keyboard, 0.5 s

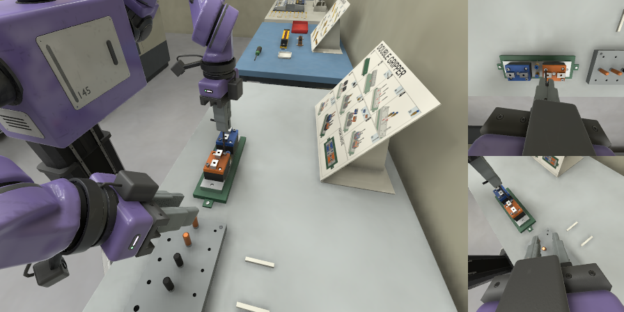R -82 284 188, 48 71 51, 72 1 -69, 26. L -27 300 435, 4 100 -2, -40 0 -92, 4. Base. Camera 471, 0 68 73, 100 0 0

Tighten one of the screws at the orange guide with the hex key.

L> w1 q54 x4
